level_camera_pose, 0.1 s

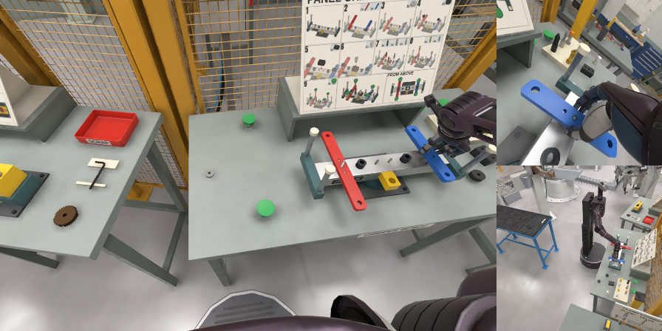R 513 506 404, -12 99 10, 98 11 15, 27, tips 13 17 105, 20 56 105, 6 56 104, -8 36 47, -18 35 43. Base. Head -8 55. Camera 604, 0 82 57, 100 0 0
R628627351488599510598511515027t500500500i500500500m500500500r500500500l500500500 B500500500 E500500

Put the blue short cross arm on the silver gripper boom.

R628629351488599510598511515012t502518496i499490497m500492497 E501500
